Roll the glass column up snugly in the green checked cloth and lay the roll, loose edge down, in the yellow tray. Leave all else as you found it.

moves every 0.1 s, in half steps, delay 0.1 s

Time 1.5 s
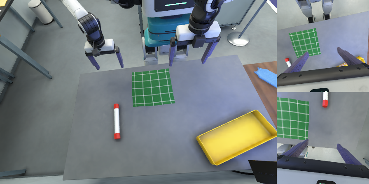C563 R444642362500600500400500498128e403563424 L540618341500600500600500502128e608556373

hold
B503500494
B510500480
B518499462
R497502499 L497502497 B524499448
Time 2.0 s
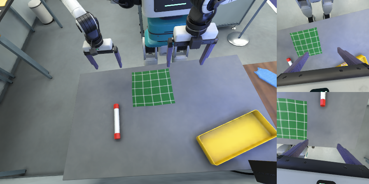C563 R440642363500600500400500502128e403563426 L536617339500600500600500498128e606556369

B527499442
L498500501 B526499445
B521499456
B513499472
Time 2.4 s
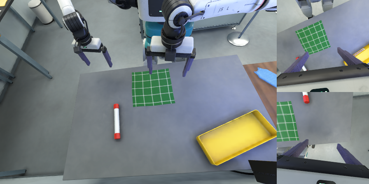C563 R426642369500600500402500519128e400563437 L516618328500600500598500481128e591556347

hold
R503498501 L504498502
hold
L502500499
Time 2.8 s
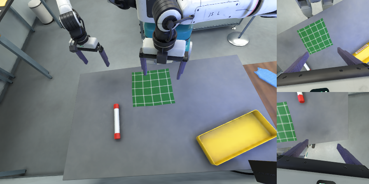C563 R423642370500600500402500522128e399563440 L512617327500600500598500478128e585556341

hold
hold
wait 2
L498502497498502501500
L498504492496504500500
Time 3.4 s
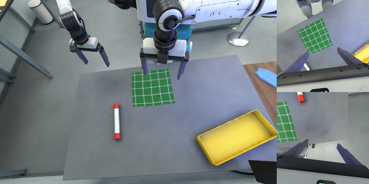C563 R423642370500600500402500522128e399563440 L512617327500600500598500478128e586556342

L497508483494506501500
L495512475490510503500
L492516467486514504500
L490516459480518502500
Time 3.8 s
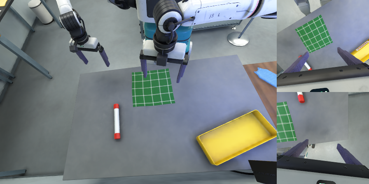C563 R423642370500600500402500522128e399563440 L511619324498600495596500473128e586557341

L487518454477522504500
L484518449474528503500
L483516443471532503500
L478514439467536503500e508520490
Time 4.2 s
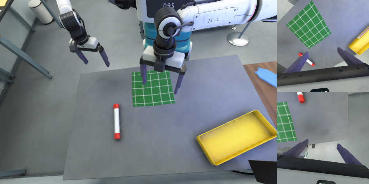C563 R423642370500600500402500522128e399563440 L508623314494598479590496457128e587559340

L474512436464540502500e510522489
L469508439461544500500e509520492
L462502443457548497500e509520492
L457498451454554497500e511522491
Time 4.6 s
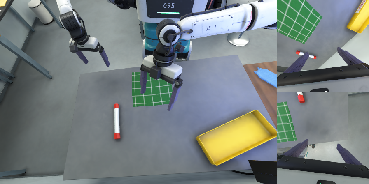C563 R423642370500600500402500522128e399563440 L503626300484589457574482435128e588563338

L452492458452558493500e514522492
L447486469448560491500e511526491
L438480481446564490500e514526492
L432470495442566492500e517526493
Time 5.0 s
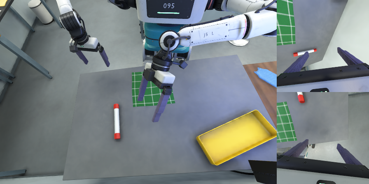C563 R423642370500600500402500522128e399563440 L492624291465571439539452422128e590568336

L431454508440566496500
L431434522436568501500
L440414535436568505500
L451404552438566509500e547502505
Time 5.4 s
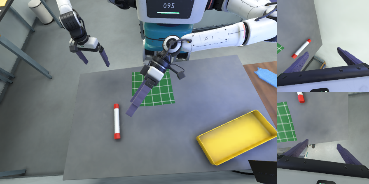C563 R423642370500600500402500522128e399563440 L477614292436544437500418443128e595572335

L467404566441564509500e549496508
L484420579442564504500e551494512
L501444590442562497500e554500513
L519472596442562492500e552500514
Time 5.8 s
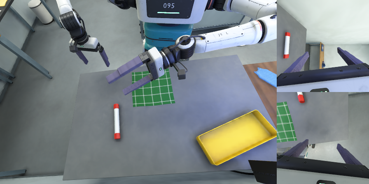C563 R423642370500600500402500522128e399563440 L469595306409517463486402490128e605571337

L534496598444560487500
L549526592444556479500
L562546582445554474500
L574566568450550469500e543502519
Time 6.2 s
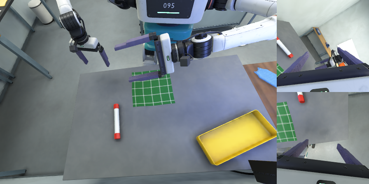C563 R423642370500600500402500522128e399563440 L476594327402520499482410541128e616570341

L588578551452546465500e542502520
L598586533454542462500e537500520
L605588517456538461500e534502519
L610586503460534459500e532502519
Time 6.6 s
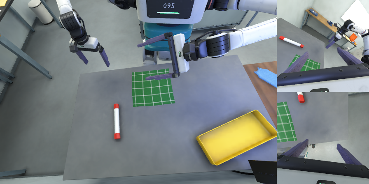C563 R423642370500600500402500522128e399563440 L495610339414547519483438577128e625570345

L613580492465530456500e526500517
L614572482468524456500e523500516
L614562473471520459500e523502516
L612552469474516460500e521500516
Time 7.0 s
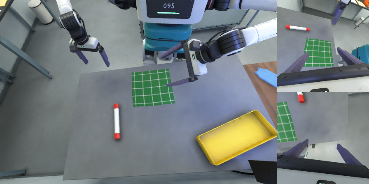C563 R423642370500600500402500522128e399563440 L520628338438577518488468594128e633571350

L605542469478514462500e517502513
L596532470482510464500e514500513
L587524470484508468500e513500511
L576516472487506473500
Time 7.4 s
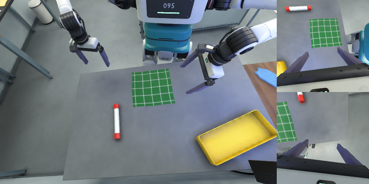C563 R423642370500600500402500522128e399563440 L543638331464593509492488599128e638572353

L563510477489504477500
L552508481492502482500
L539504487494502485500
L525502492497500490500
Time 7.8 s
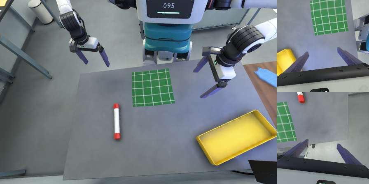C563 R423642370500600500402500522128e399563440 L558641326481598501495498600128e640572356

hold
L502500499499500498500
L500500500
hold
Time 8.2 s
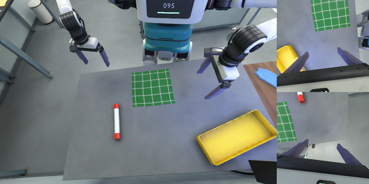C563 R423642370500600500402500522128e399563440 L561641325485599500495500600128e640572356

hold
R493504511497504499487 L500500500500500500497
R485508522496508500500
R483510526493510500500 L498500501
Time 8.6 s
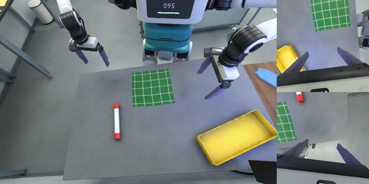C563 R422643372500600499403500524128e398565442 L562641325485599499495500600128e640572356

R483510526494510501469e488568547 L500502500500500500493
R485510522496510500500e499534538
R486510524496510500500e509498543
R486510527496510500500e519466544 L500502500
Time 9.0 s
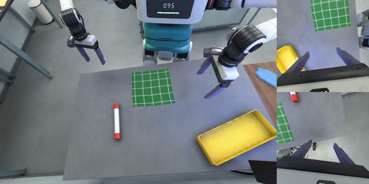C563 R419645377500600494405502532096e396577452 L562642325485599499495500600121e640572356

R484510528496510500500e526450545
R483512526496510500500
R483510526494510501500 L500500500
R481512532493512500482 L500500500500500500496
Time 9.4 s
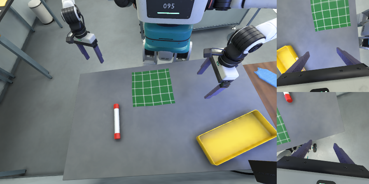C563 R415648383499599490408503539096e401568461 L562642325485599499495500600121e640572356

R468520551487520498500 L500502500
R454526571483528498463 L500504500500500500491
R451528575481532499500 L501504502
R457528565482532501483 L500504500500500500494
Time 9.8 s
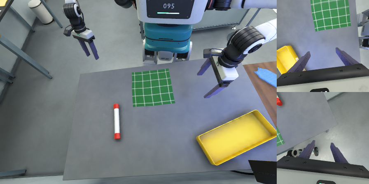C563 R407652395498598479416509553060e413558476 L562642325485599499495500600112e640572356

R474520534487532498500 L499504498
R494510501493534495500 L500504500500500500494
R509504472499536494500 L500506500
R520500451502536492500 L500506500500500500494
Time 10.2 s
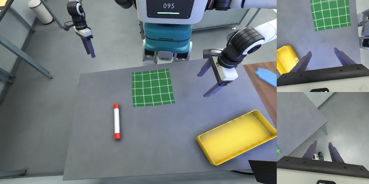C563 R403656400493596471432517572052e422555484 L562643325485599500495500600101e640573356

R526498441501536490500 L499504498
R527498435499536491500 L500504500500500500493
R529496434499536491500 L500506500
R529496434499538491500 L500506500500500500493
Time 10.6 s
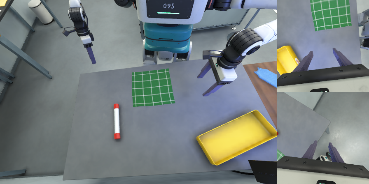C563 R409655387492596474455520587052e412557473 L562644325485599499495500600088e640573356

R529496434499538491500 L500504500
R529496434499536491500 L500504500500500500493
R528496437499534491500 L500506500
R527496440499532491500 L500506500500500500493
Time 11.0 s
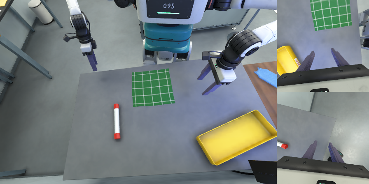C563 R415654372492597477483521596052e400569459 L562646325485599499495500600074e640574355

R523496447500528493500 L500504500
R518498455499526494500e493668428 L500504500
R517498458500524496500e508620426 L500504500500500500494
R523496452500526496500e515586415 L500504500
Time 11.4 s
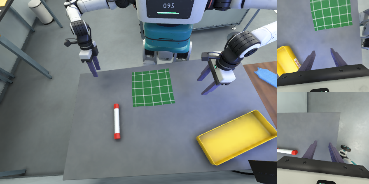C563 R420654361493597479505522597052e394603444 L561646325485599499495500600061e640574355

R528496442500532493500e517558407 L500506500500500500494
R529496434500534493500e519532406 L500504500
R531494433500534493500e517508414 L500504500500500500495
R532494435499536491500e516494424 L500504500
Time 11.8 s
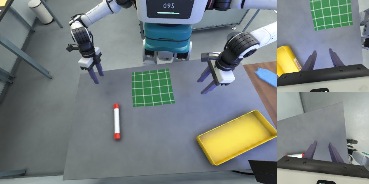C563 R426653348493598481529520594052e398616425 L561647325485599499495500600050e640574355

R531494433499536491500e517488430 L500504500500498500495
R529496434499536491500e519484433 L500504500
R530496436498536492500e519478441 L500504500501500502496
R532496435498536492500e520474442 L500504500
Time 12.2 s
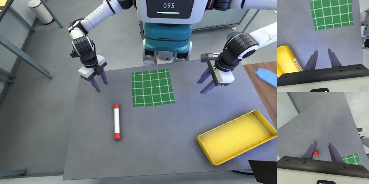C563 R433652334495599484556516582052e402614408 L561648325485599499495500600041e640574355

R531494433499536491500e524476442 L502504499500500500497
R529494434499536491500e531488442 L500504500
R529496434499534491500e531484447 L500502500500500500496
R529496434498534492500e534484450 L500502500
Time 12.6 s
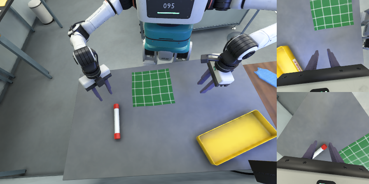C563 R439651321497599485575512565052e408609394 L561649325485599499495500600038e640575355

R531494433498536492500e540488449 L500502500500500500497
R531494433498536492500 L500504500
R529496434499536491500
R529498439499536491500 L500502500
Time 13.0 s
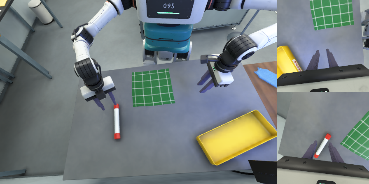C563 R446650305499599486592506540052e417606382 L562650325485599499495500600031e640575355

R527502443498536492500 L500502500500500500496
R521518453497528495500
R516538463498516497500
R510550478498508497500 L500502500
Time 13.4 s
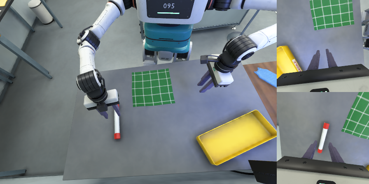C563 R451652294501599486599501517052e428604373 L562650325485599499495500600027e640575355

R504550491
R499536498
hold
R500502500
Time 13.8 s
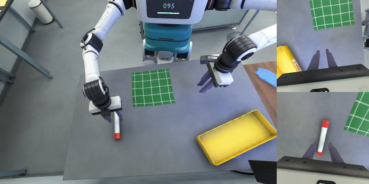C563 R452661292502599485599500515052e430608372 L562651325485599499495500600027e640575355

hold
R500502500500500500496
R498514504500502500500
R492534507500508500493
R491542505500508500500
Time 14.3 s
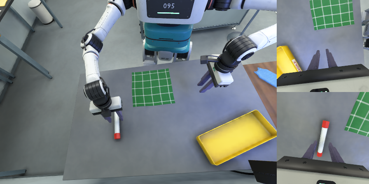C563 R452663292502599485599500513045e430609373 L562650325485599499495500600027e640575355

R497540499
R501526497
R502512499
hold
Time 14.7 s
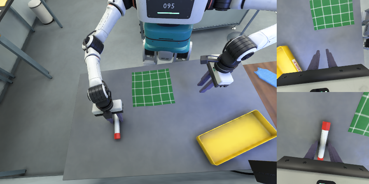C563 R451671292502599485599500511045e430613374 L562650325485599499495500600027e640575355

hold
R500498500500500500478
hold
hold
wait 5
